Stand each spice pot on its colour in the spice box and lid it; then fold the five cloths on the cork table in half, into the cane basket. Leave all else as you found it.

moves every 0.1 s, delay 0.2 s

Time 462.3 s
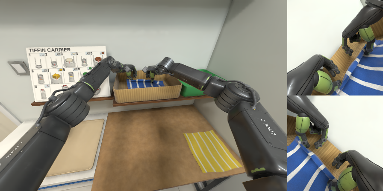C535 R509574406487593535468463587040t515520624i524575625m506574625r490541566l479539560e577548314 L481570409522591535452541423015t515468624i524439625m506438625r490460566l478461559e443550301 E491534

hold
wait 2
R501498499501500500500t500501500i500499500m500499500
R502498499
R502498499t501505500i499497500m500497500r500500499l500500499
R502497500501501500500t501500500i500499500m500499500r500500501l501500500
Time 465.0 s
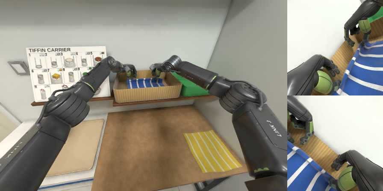C535 R519571412488592538472460587023t515528624i524566625m506566625r490541565l478539559e581549313 L481570409522591535452541423015t515468624i524439625m506438625r490460566l478461559e443550301 E491534

R501499502t500503500i500499500m500498500r501500500
R501499501t500501500i500498500m500498500
R502499501t500504499i500497499m500497499
R502499501t500499500i500501500m500499500r499500500
R501499501501500500500t500504499i500499500m500498499
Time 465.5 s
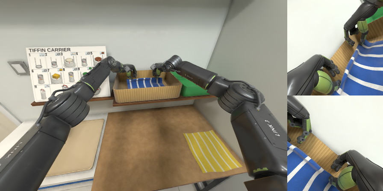C535 R520571414488592538471460587017t515531624i524563625m506563625r491540566l478539559e580549313 L481570409522591535452541423015t515468624i524439625m506438625r490460566l478461559e443550301 E491534

R500499501t500509497i499496499m500496498r500500497l501501498
R500499500t501514496i499493498m500494498r500500497
Rr500500497l501501497
Rt500494502i501503501m500502501r500500502l500499502
Rt499488504m500505502r500500502
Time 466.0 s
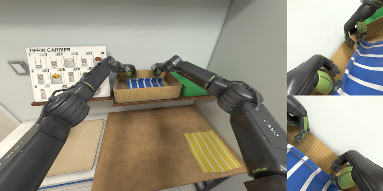C535 R521572415487591539471459587000t516542621i523558624m506558623r490540563l479540557e580549314 L481570409522591535452541423015t515468624i524439625m506438625r490460566l478461559e443550301 E491534

Ri501504502
Rr500500501
Rr500500501
hold
hold
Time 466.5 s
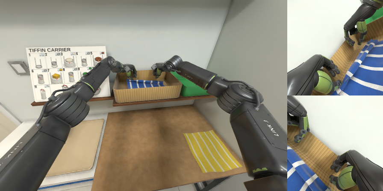C535 R521572415488591539471459587014t515532624i524562626m506562625r490540565l479539559e580549314 L481570409522591535452541423015t515468624i524439625m506438625r490460566l478461559e443550302 E491534

hold
R497496496499500500500t500493500i500507500m500507500
R495493494t500490500i500510500m500510500
R493492493499499499500i500508500
R493492492498499499500
R492493492
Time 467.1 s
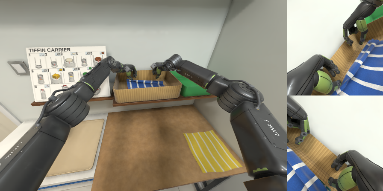C535 R520570414488592538471461587032t515524624i524570626m506570625r490540566l479539560e579548314 L481570409522591535452541423015t515468624i524439625m506438625r490460566l478461559e443550301 E491534

R492493491499499500500
R492496488
R492498487
R492500486
R492500486
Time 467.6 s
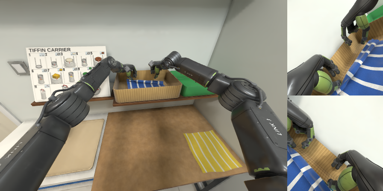C535 R516568408488593536470462588034t515522624i524571626m506572625r490540566l479539560e580546313 L481570409522591535452541423015t515468624i524439625m506438625r490460566l478461559e443550302 E491534

R492500486
R492501486
R493501487
R494502488
R495504491
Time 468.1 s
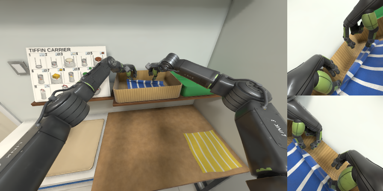C535 R513569402488593536470462588034t515522624i524571626m506572625r490540566l479539560e583546312 L481570409522591535452541423015t515468624i524439625m506438625r490460566l478461559e443550302 E491534

R496506494
R497507497
R497507498
R498506498
R499504498
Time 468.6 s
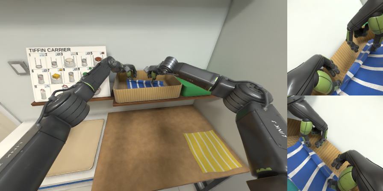C535 R511573400487593536470462588034t515522624i524571626m506572625r490540566l479539560e583548312 L481570409522591535452541423015t515468624i524439625m506438625r490460566l478461559e443550302 E491534

R499502498
R499502498
R499503498
R499503499
R499503499
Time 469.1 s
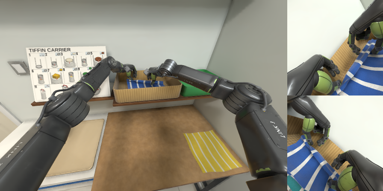C535 R511575400488593536470462588034t515522624i524571626m506572625r490540566l479539560e584549312 L482570409522591535452541423015t515468624i524439625m506438625r490460566l478461559e443550302 E491534

R499503499
R499502499
R499501500
R499499502
R499498503
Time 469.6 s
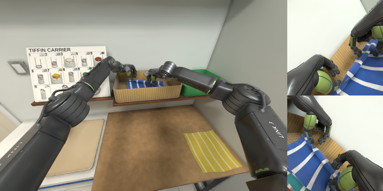C535 R511577400487593536470462588034t515522624i524571626m506572625r490540566l479539560e584550312 L481570409522591535452541423015t515468624i524439625m506438625r490460566l478461559e443550302 E491534

R499498503
R499498504
R498498504
R498498504
R499497504
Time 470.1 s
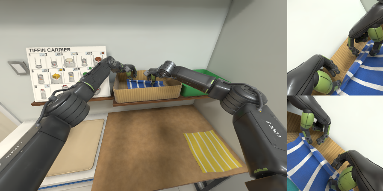C535 R511577403487593535470462588034t515522624i524571626m506572625r490540566l479539560e582550313 L481570409522591535452541423015t515468624i524439625m506438625r490460566l478461559e443550302 E491534

R499497504
R499498504
R499498504
R500498503
R501497502
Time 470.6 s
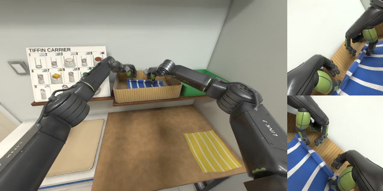C535 R511576406488593535470462588034t515522624i524571626m506572625r490540566l479539560e579550314 L482570409522591535452541423015t515468624i524439625m506438625r490460566l478461559e443550302 E491534

R503497501
R503497500
R504497500
R504497500
R504497500
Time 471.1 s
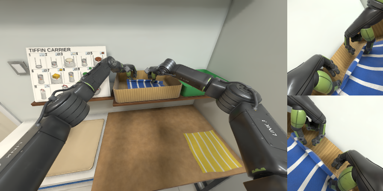C535 R512575408487593536470462588034t515522624i524571626m506572625r490540566l479539560e579549314 L482570409522591535452541423015t515468624i524439625m506438625r490460566l478461559e443550302 E491534

R503497500
R503497500
R503497500
R503497500
R502498500
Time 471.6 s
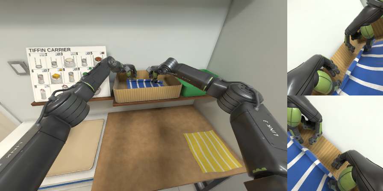C535 R515575409488593536470462588034t515522624i524571626m506572625r490540566l479539560e580549314 L481570409522591535452541423015t515468624i524439625m506438625r490460566l478461559e443550301 E491534

R502498499
R502498499
hold
hold
hold
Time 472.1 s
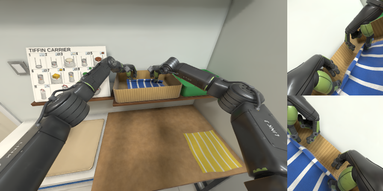C535 R516574409487593535470462588034t515522624i524571626m506572625r490540566l479539560e580549313 L481570409522591535452541423015t515468624i524439625m506438625r490460566l478461559e443550301 E491534

R499498499t500501500m500499500
R500498500t500502500i500499500m500501500
R500498501t500501500m500498500
R501498501501501500500m500501500
R501499500t500505499i500497499m500498500
R501499501t500502500i500498500m500497500
R501498501t500505499i500497499m500498499
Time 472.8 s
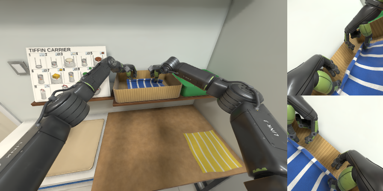C535 R517574411488592536471462588032t515524624i524570626m506571625r490540566l479539560e580549314 L481570409522591535452541423015t515468624i524439625m506438625r490460566l478461559e443550301 E491534

R501498501501501500500t500501500i500498500m500497500
R501499502t500503500m500499500
R501499502t500500501m500497501
R501499501t500503500i500499500m500499500
R501499501t499500500i500498500m500498500
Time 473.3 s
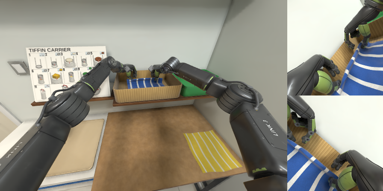C535 R518574412488592537472461588024t515528624i524566625m506568625r490540566l479539560e579549314 L481570409522591535452541423015t515468624i524439625m506438625r490460566l478461559e443550302 E491534

R500500501t500505499
R500500501t499500500m500498500
R500500501t500504499i500499500
R500499500t500499500i500499500m500498500
R500499500t501503500i500498500
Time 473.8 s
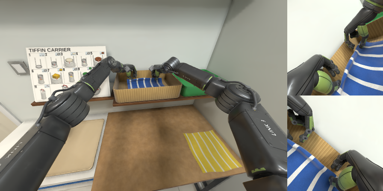C535 R519574414488592537471461588019t515531624i524564625m506565625r490540566l479539560e578550314 L481570409522591535452541423015t515468624i524439625m506438625r490460566l478461559e443550301 E491534

R500499500t501508498i499496499m500496499r500500497l500500498
R500499499t500501500i500499500m500499500r499500500l500501500
Rt499496501i500501501m500501501r500500501l500500501
Rm500502501
Ri500501500
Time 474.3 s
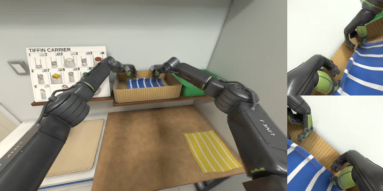C535 R519575415488592537472461588011t516535623i523562625m506562625r490540565l478539559e578550314 L482570409522591535452541423015t515468624i524439625m506438625r490460566l478461559e443550301 E491534

Rt500499500
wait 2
R499500499
R499502499
R499503498
R499502498
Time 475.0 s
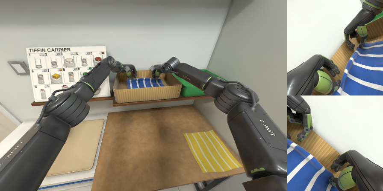C535 R519575415488592537471461588018t515530624i524563625m506564625r490540566l478539560e578550314 L481570409522591535452541423015t515468624i524439625m506438625r490460566l478461559e443550302 E491534

R499502498
R499502498
hold
R499498498
R499495498
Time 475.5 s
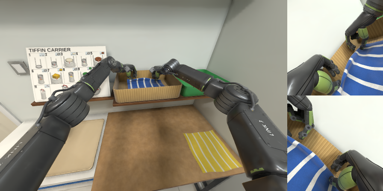C535 R519577415488592537472461588018t515531624i524563625m506564625r490540566l478539560e578551314 L481570409522591535452541423015t515468624i524439625m506438625r490460566l478461559e443550301 E491534

R499493498
R499493498
R499493498
R499493498
R499493497
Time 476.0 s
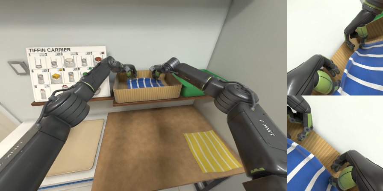C535 R519575415488592537471461588018t515531624i524563625m506564625r490540566l478539560e578550314 L482570409522591535452541423015t515468624i524439625m506438625r490460566l478461559e443550301 E491534

R499493497
R499493498
R499493498
R499494498
R499494498
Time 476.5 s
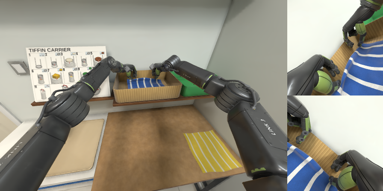C535 R519572415488592537472461588018t515531624i524563625m506564625r490540566l478539560e577548314 L481570409522591535452541423015t515468624i524439625m506438625r490460566l478461559e443550301 E491534

R499494498
R499494497
R499495497
R499495498
R499495498
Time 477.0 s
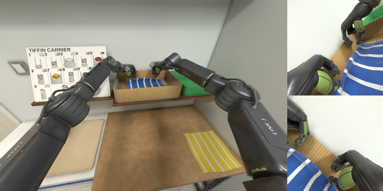C535 R519569415488592537471461588018t515531624i524563625m506564625r490540566l478539560e577547314 L481570409522591535452541423015t515468624i524439625m506438625r490460566l478461559e443550301 E491534

R499495498
R499495498
hold
hold
hold
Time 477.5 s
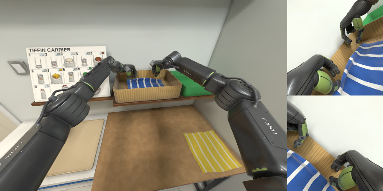C535 R519567415488592537472461588018t515531624i524563625m506564625r490540566l478539560e577547314 L482570409522591535452541423015t515468624i524439625m506438625r490460566l478461559e443550301 E491534

R499495497 L499495495501499500500e495496501
R499491497 L499490495501498500500
R499488496 L498488495501498499500
R499489496 L499488495501498499500
R500489496 L499488495502497500500
R500489496t500499500 L499487494502497499500i500499500
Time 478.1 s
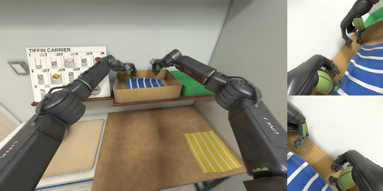C535 R519564414488592537472461588018t515530624i524563625m506564625r490540566l478539560e577545314 L481567409522591536454542422015t515468624i524439625m506438625r490460566l478461559e439548301 E491534

R500489494 L498487493500496499500
R501490492499500500500t500499500i500501500m500501500 L499488491499495500500t500502500i500498500m500498500
R503491490498500499500 L499490488498493501500
R504492488498501499500t500498500i500502500m500502500 L498491486497492501500t500503500i500498500m500498500
R503492487497501499500 L498491486497492501500
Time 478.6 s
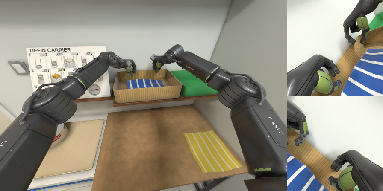C535 R520559412488593536471462588019t515530624i524564625m506564625r490540566l478539560e578542313 L482561407519590538460543419017t515469624i524437625m506437625r490460566l478461559e433544300 E491534

R503493487497500499500t500498500i500502500m500502500 L498491486497491501500t500502500i500498500m500498500
R504492487497500499500 L499492485496491500500
R504492487497501499500t501498500i500502500m500502500 L499492485496491500500t500502500i500498500m500497500
R503492487 L499492486496492501500m500498500
R504493488498501500500i500502500m500502500 L498491487496492501500t500502500i500498500m500498500
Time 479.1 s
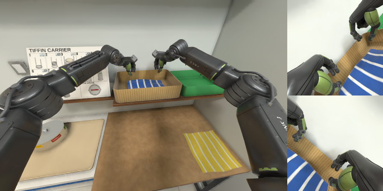C535 R523556406491594531472467590024t514527624i524566625m506566625r490540566l478539560e582539311 L481557400512593535474537411022t515472624i524435625m506434625r490460566l478461559e428537297 E491534

R504493488497501499500t500499500 L499491487497492501500
R503493488497500499500t500499500i500502500 L499493487497492501500t500502500i500498500m500498500
R502494489498500499500i500501500m500501500 L498493488497493501500m500499500
R503494490498500499500t500498500i500501500m500501500 L498493489497493501500t501502500i500498500m500498500
R503494491498500500500 L498493490497494501500m500499500
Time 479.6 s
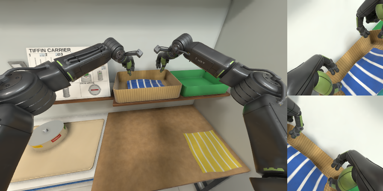C535 R525553400492596527473472592028t515525624i524569625m506569626r490540566l478539560e585537309 L480553394505595530488531406027t514474624i524432625m506432625r490460566l478461559e428531296 E491534

R502494491498501500500t500498500i500501500m500501500 L499494490497494500500t500502500i500498500m500499500
R502495491498501499500 L499494490498494500500m500499500
R502495491 L499494491498495501500t500501500
R500497494499500500500 L498496494
R499498497
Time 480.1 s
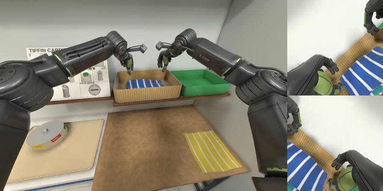C535 R528550395493597524473475593032t515523624i524570625m506570626r490540566l478539560e587536308 L480550388501597525499525403032t515477624i524430625m506430625r490460566l478461559e430527294 E491534

hold
hold
hold
R501499489t500501500m500499499 L499499487t500502500i500499500m500499500
R503499480 L499499476t500503500i500497500m500497500e483493493
